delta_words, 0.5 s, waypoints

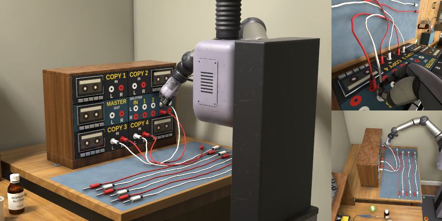R -1 351 1950, -22 71 66, -65 40 -65, 0, tips 14 32 103, 14 51 105, 6 38 53, -8 36 47. Base. Camera 1334, 0 19 98, 100 0 0

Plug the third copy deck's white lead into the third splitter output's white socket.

R left 9 away 5 tipaway 1t506541470i510456465m500499501r500500500 B500500501
